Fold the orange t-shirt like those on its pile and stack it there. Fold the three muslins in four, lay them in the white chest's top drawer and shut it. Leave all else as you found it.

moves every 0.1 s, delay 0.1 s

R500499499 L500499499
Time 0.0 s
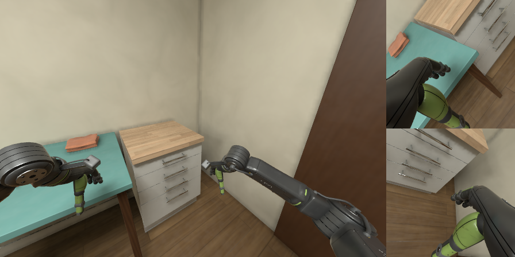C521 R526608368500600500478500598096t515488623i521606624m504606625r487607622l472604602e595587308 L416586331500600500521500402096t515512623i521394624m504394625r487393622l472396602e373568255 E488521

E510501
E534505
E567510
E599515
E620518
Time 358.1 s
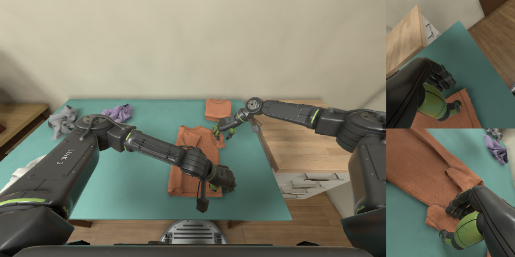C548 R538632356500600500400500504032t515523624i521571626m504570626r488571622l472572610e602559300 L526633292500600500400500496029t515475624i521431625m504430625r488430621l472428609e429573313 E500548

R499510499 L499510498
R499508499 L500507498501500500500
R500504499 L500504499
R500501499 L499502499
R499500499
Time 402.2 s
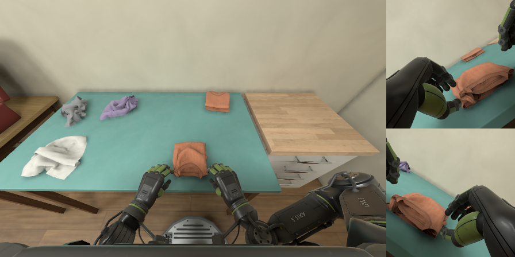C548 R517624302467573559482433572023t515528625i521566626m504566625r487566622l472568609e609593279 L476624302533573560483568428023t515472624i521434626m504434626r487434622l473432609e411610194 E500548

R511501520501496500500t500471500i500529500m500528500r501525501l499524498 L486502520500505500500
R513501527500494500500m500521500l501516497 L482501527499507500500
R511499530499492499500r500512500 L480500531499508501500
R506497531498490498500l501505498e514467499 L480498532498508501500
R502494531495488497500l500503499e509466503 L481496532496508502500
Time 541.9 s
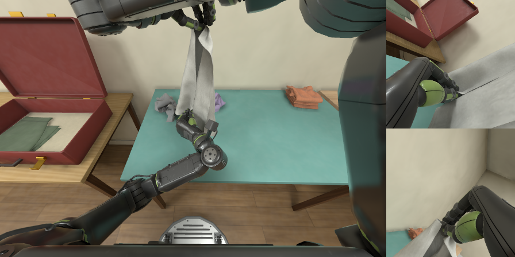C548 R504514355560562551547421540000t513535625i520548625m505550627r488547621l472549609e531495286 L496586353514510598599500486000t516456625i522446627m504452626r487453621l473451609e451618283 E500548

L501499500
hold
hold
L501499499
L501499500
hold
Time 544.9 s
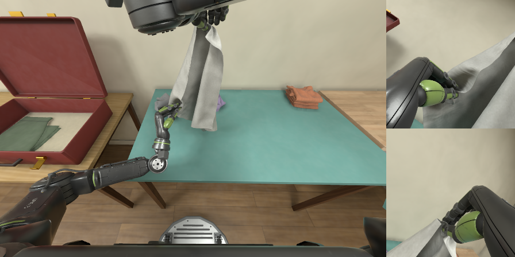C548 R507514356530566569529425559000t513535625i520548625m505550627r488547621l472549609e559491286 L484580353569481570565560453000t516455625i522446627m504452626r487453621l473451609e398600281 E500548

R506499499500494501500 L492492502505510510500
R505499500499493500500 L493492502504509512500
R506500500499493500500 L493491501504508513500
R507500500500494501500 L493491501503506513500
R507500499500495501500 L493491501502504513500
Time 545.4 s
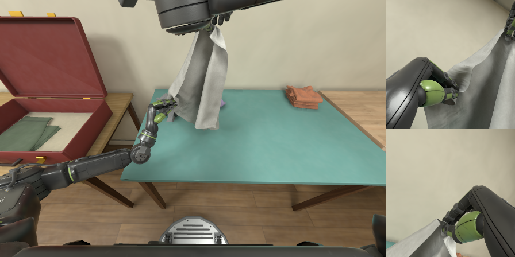C548 R510515356521567572521425563000t514535625i520548625m505550627r488547621l472549609e568492286 L480576354583491555541576450000t516454625i522446627m504452626r487453621l473451609e387588279 E500548

R505499499500496501500 L496494500502503508500
hold
R501499499500500500500
hold
hold
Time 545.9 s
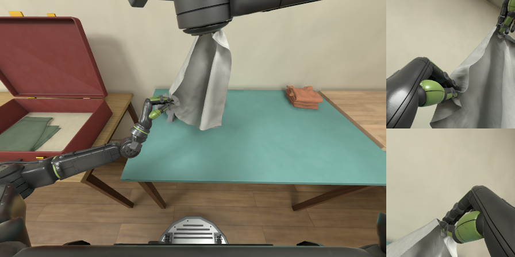C548 R511515357516567573519426564000t514535625i520548625m505550627r488547621l472549609e573493286 L478575354586500551530582450000t516454625i522445627m504453626r487453621l473451609e383583278 E500548

L501498499
L502498499e501507496
Le502513493
Le503515492
Le503515492
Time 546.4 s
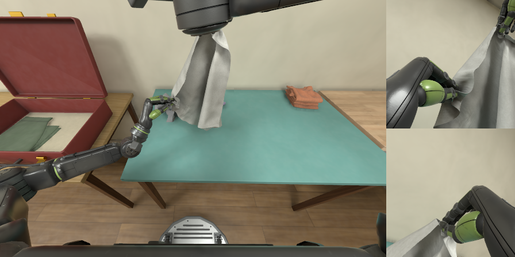C548 R511515357516567573519426564000t514535625i520548625m505550627r488547621l472549609e573493286 L478575354586500551530581450000t516454625i522445627m504453626r487453621l473451609e384586276 E500548

R503499499500498500500 L498496500501501504500
R506500499499495501500 L495492501501502509500
R508500499499494501500 L494490501501502511500
R507500499500494501500 L496490501501503510500
R507500500500494501500 L496490501500503508500
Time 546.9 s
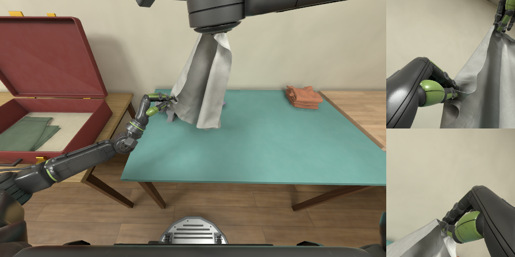C548 R513515357512568573516426566000t514535625i520548625m505550627r488547621l472549609e578494285 L476573355587508549520585451000t516454625i522445627m504453626r487453621l473451609e381584273 E500548

R507500500500494501500 L495490501499503508500
R507500500500495501500e514503496 L495490501498503508500
R507500499500495500500 L496491501498503508500
R507500499500495500500 L496491501499503508500
R507502499499495501500 L496490501500502508500
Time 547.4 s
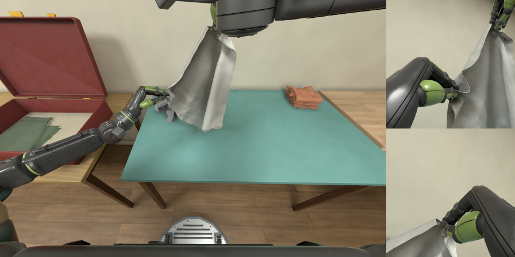C548 R515516357503568573509427567000t514535625i520548625m505550627r488547621l472549609e586496284 L474569355587523544504585448000t516454625i522445627m504453626r487453621l473451609e377576272 E500548

R508502500499495501500 L496490501500501508500
R508502500500495501500 L497490501500501509500
R509502500500494501500 L497489501500500509500
R509502500500494501500 L496488501501499509500
R510503500499493501500 L497486501501498509500
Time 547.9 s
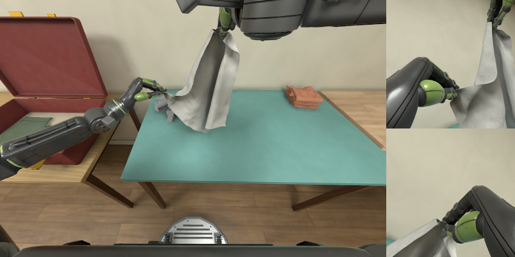C548 R518517358496568573504427569000t514535625i520548625m505550627r488547621l472549609e594501282 L471565357584535542490585448000t516454625i522445627m504453626r487453621l473451609e375568272 E500548

R511504500499492501500 L497485502501497509500
R513506500500492501500 L497484502500496510500e503512499
R515508501500491501500 L497482502498495511500e505518503
R516511502499489501500 L496480503497495511500e505508507
R517512502499488501500 L497477504497494511500
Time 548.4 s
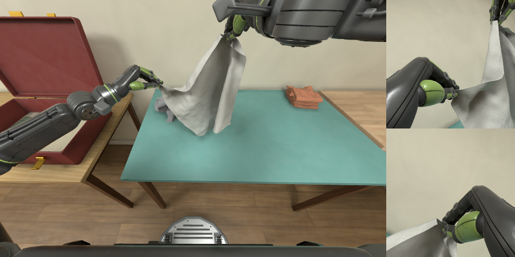C548 R524521359483569570494428569000t514535625i520548625m505550627r488547621l472549609e606509279 L468557358572552546477581446000t516454625i523445627m504454625r487453621l473451609e375570272 E500548

R517516502499487502500 L498476503497493511500
R516518502499487502500e522522487 L499475502498491510500
R514521501499486502500 L499475501499489509500
R513523501499486502500 L499475500499487508500
R511523501499488501500 L499478500499487506500
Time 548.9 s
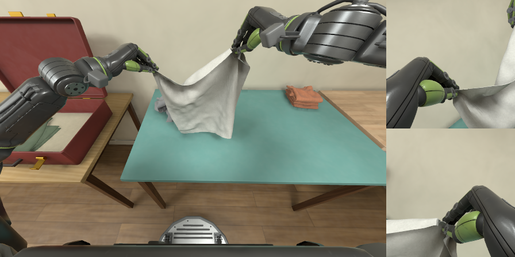C548 R531530360465570563479429567000t514535625i520548625m505550627r488547621l472549609e618522273 L466545360553566553471573438000t516453625i523445627m504454625r487453621l473451609e378566279 E500548

R507517501500490501500 L500483500500490504500
R503509500500494501500 L500490499500494503500
L500496499
R500499499
hold
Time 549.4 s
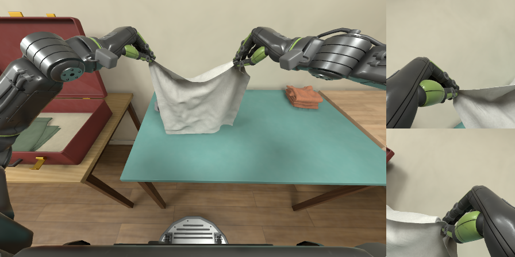C548 R534539361455569556470429564000t514535625i520548625m505550627r488547621l472549609e622529270 L465538361539570559475570433000t516453625i523445627m504454625r487453621l473451609e382562285 E500548

hold
hold
hold
R499499498
hold
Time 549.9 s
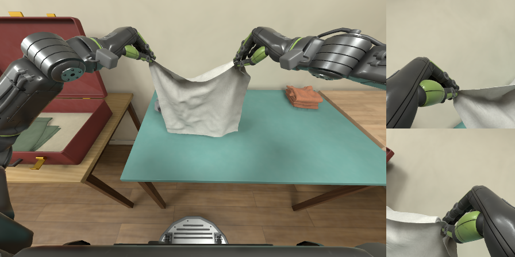C548 R535539361455569556470429564000t514535625i520548625m505550627r488547621l472549609e622529270 L465538361539570559475570433000t516453625i523445627m504454625r487453621l473451609e382562285 E500548

hold
hold
hold
R500501499498500499500 L499500498498500500500
R501502498496501498500 L498502498496501501500
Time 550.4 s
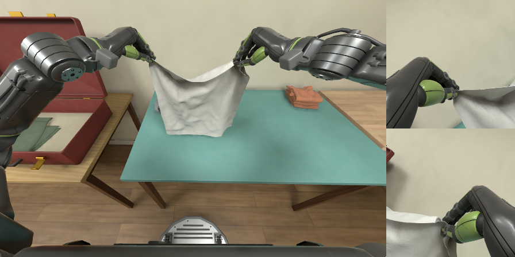C548 R534539361455570556470429564000t514535625i520548625m505550627r488547621l472549609e622529270 L465538361539570559475570433000t516453625i523445627m504454625r487453621l473451609e382562285 E500548

R502503497494501497500 L497504498494501502500
R502504497493502497500 L497505497493501503500
R502505498493502497500 L498505496492501503500
R502505497492501496500 L497505497492501503500
R503505497492502496500 L497506497492501503500
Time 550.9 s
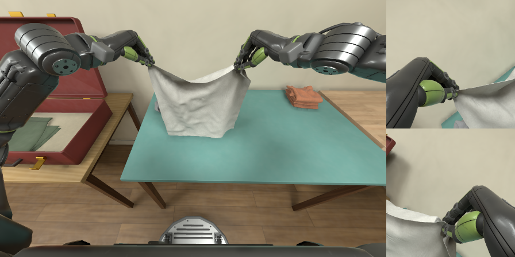C548 R535542360460577549469438572000t514535625i520548625m505550627r488547621l472549609e621523269 L464541360538578550471561426000t516453625i523445627m504454625r487453621l473451609e382560286 E500548

R503505497493502496500e497495502 L498505496493501502500
R502504497494501497500 L498503497494501502500
R501502498495500499500 L499502498496501502500
L500501498
R500499498 L500500498499500500500
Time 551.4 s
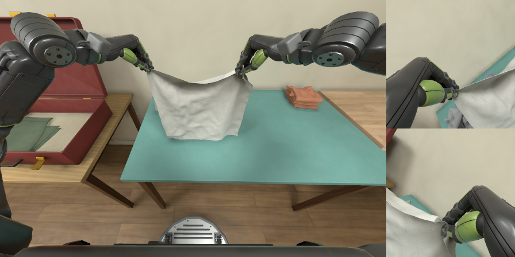C548 R537545359465585539467450580000t514535625i520548625m505549627r488547621l472549609e619520270 L463545359535585539468551420000t516453625i523445627m504454625r487453621l473451609e382558286 E500548

R500499498
L500498499
hold
B500497500
B499491500
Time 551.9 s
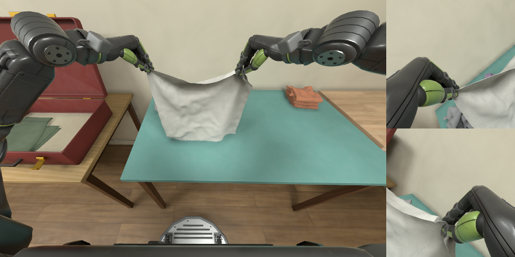C548 R537545359465585539467450580000t514535625i520548625m505549627r488547621l472549609e619520270 L463545358535585539468550420000t516453625i523445627m504454625r487453621l473451609e382558286 E500548

B498482500
B496473500
B495465500
B495458500
B494452500
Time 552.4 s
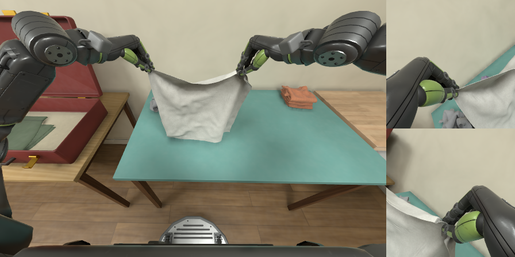C548 R538545358465585539467450580000t514535625i520548625m505549627r488547621l472549609e621521269 L463545358535585539468550420000t516453625i523445627m504454625r487453621l473451609e384558287 E500548

B493447500
B493443500
B493441500
B492439500
B492437500
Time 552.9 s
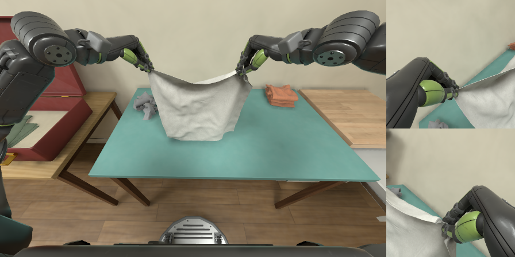C548 R537545359465585539468450580000t514535625i520548625m505549627r488547621l472549609e619520270 L463545358535585539468550420000t516453625i523445627m504454625r487453621l473451609e383558286 E500548

B492437500
B493438500
B493442500
B493446500
B494451500
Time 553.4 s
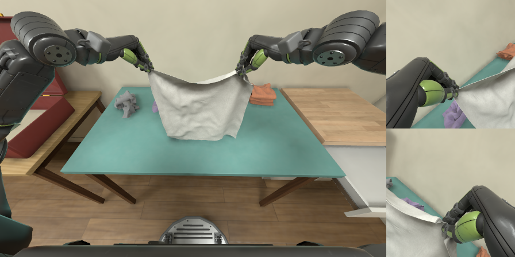C548 R537545359465585539468450580000t514535625i520548625m505549627r488547621l472549609e618520270 L463545359535585539467550420000t516453625i523445627m504454625r487453621l473451609e382558287 E500548

B495457501
B495464500
B496471500
B498479500
B499488500
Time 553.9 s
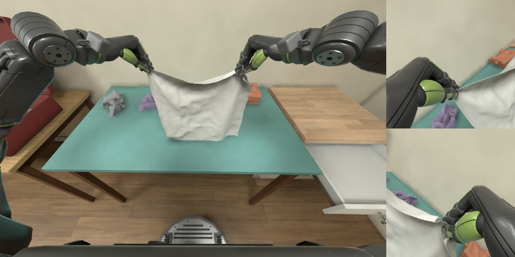C548 R537545359465585539468450580000t514535625i520548625m505549627r488547621l472549609e618520270 L462545359535585539467550420000t516453625i523445627m504454625r487453621l473451609e381558286 E500548

hold
hold
hold
hold
hold
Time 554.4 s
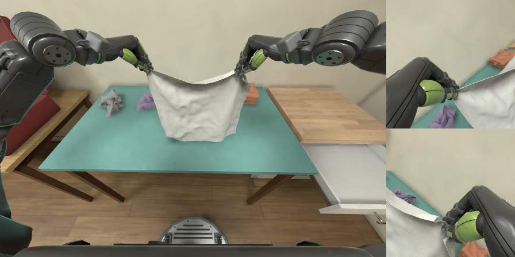C548 R537545359465585539467450580000t514535625i520548625m505549627r488547621l472549609e619520270 L462545359535585539468550419000t516453625i523445627m504454625r487453621l473451609e383558286 E500548

hold
hold
hold
hold
hold
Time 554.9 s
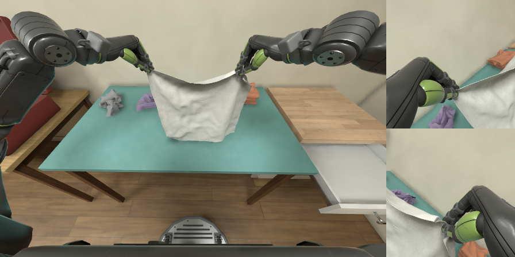C548 R537545359465585539468450580000t514535625i520548625m505549627r488547621l472549609e619520270 L463545358535585539468550420000t516453625i523445627m504454625r487453621l473451609e382558286 E500548

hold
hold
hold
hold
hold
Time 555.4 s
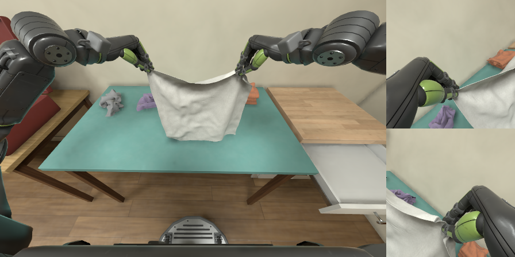C548 R537545359465585539468450580000t514535625i520548625m505549627r488547621l472549609e619520270 L463545358535585539468550420000t516453625i523445627m504454625r487453621l473451609e382558286 E500548

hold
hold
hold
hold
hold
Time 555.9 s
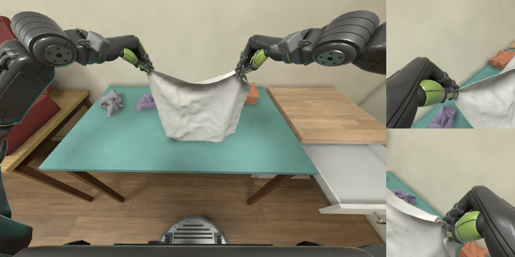C548 R537545359465585539467450580000t514535625i520548625m505549627r488547621l472549609e619520270 L463545358535585539468550420000t516453625i523445627m504454625r487453621l473451609e382558286 E500548

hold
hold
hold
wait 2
R501497498 L500497498
R501494497 L499495497
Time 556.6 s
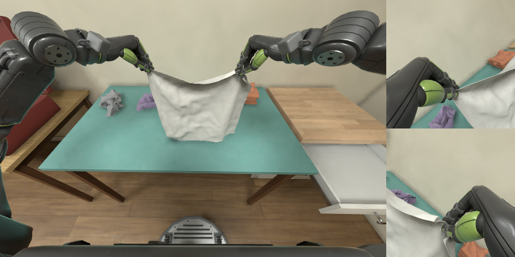C548 R537545359465585539467450580000t514535625i520548625m505549627r488547621l472549609e619520270 L463545358535585539468550420000t516453625i523445627m504454625r487453621l473451609e382558286 E500548

R501492496 L499492496
R502491495499500499500 L498490495499500501500
R502490495 L498490495
R502490495 L498490495
R502490495499500500500 L498490495499500500500
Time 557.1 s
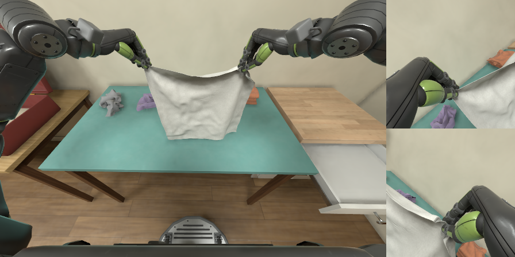C548 R538541357466586538467451581000t514535625i520548625m505549627r488547621l472549609e619519268 L462541357534586538467549419000t516453625i523445627m504454625r487453621l473451609e383556287 E500548

R502490495 L498491495
R502490495499500499500 L498490495
R502491495 L498491495499500501500
R502492496 L498493496
R502494498 L499494497
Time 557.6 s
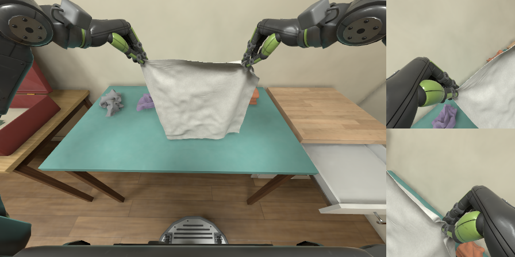C548 R539536355466587537467453582000t514535625i520548625m505549627r488547621l472549609e620519267 L461536355534587536467547418000t516453625i523445627m504454625r487453621l473451609e383553287 E500548

hold
hold
hold
L500499499
hold
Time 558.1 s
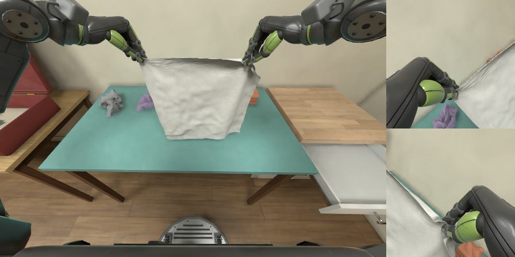C548 R540535355466587537467453582000t514535625i520548625m505549627r488547621l472549609e620519266 L460535354534587536467547418000t516453625i523445627m504454625r487453621l473451609e383553287 E500548

hold
hold
hold
hold
hold
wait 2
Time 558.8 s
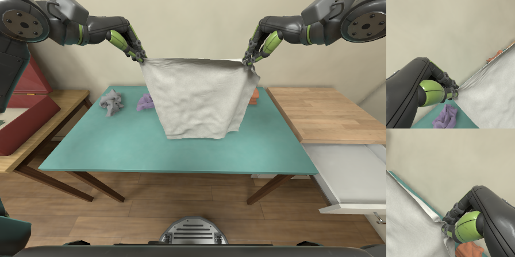C548 R539535355466587537467453582000t514535625i520548625m505549627r488547621l472549609e620519266 L461535354534587536467547418000t516453625i523445627m504454625r487453621l473451609e383553287 E500548

hold
hold
hold
hold
hold
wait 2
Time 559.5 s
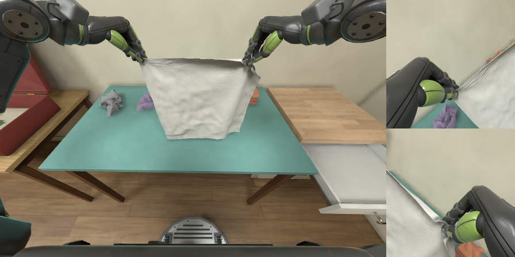C548 R539535355466587537467453582000t514535625i520548625m505549627r488547621l472549609e620519266 L461535354534587536467547418000t516453625i523445627m504454625r487453621l473451609e383553287 E500548

hold
R500497493499500500500 L500497493
R500495486 L501496487499499500500
R500494480499500499500e503497489 L501494481498499501500
R499495476498500499500 L502494477498500501500
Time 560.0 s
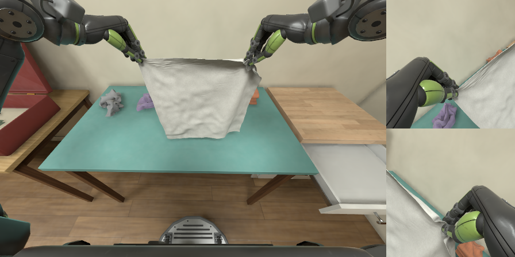C548 R540534351466587536467454582000t514535625i520548625m505549627r488547621l472549609e620519265 L461535351533587536467546417000t516453625i523445627m504454625r487453621l473451609e383552287 E500548

R499496475497500499500 L501495475498500501500
R500498476497500499500 L500497476498500501500
R500499476498500499500e506509494 L500499476498500501500
R499500477498500499500e506510495 L501501476497500501500
R500501481498500499500 L500501481
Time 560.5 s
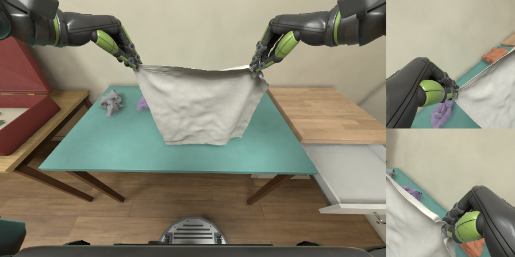C548 R539534338468589532466458584000t514535625i520548625m505549627r488547621l472549609e623520260 L461534338531589532467542416000t516453625i523445627m504454625r487453621l473451609e380549284 E500548

R500501486 L500501487
R499500492 L500500493499501500500
L500499497
hold
hold
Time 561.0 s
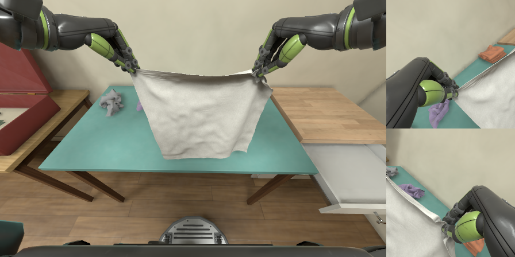C548 R539534333469590531466459585000t514535625i520548625m505549627r488547621l472549609e625522258 L461534333531590530466540415000t516453625i523445627m504454625r487453621l473451609e379549282 E500548

R500503504 L500503504
R501508511 L500507510
R501512517499500500500 L500512516
R500514522 L500514521
R500515524 L500514523
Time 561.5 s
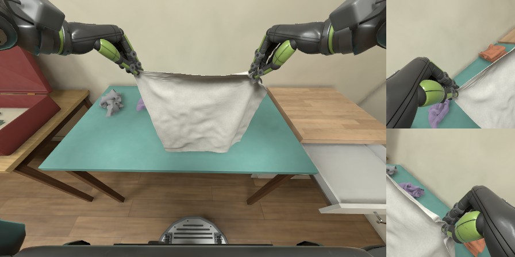C548 R540538339469590530466460585000t514535625i520548625m505549627r488547621l472549609e624522260 L461538339531590530466540415000t516453625i523445627m504454625r487453621l473451609e379551283 E500548

R500513524e495497512 L499513524501499500500e502506503
R500512524e493496513 L499513524
R500511523e493498514 L499511524
R500512524e493500515 L500512524
R500513524e493501516 L500512524
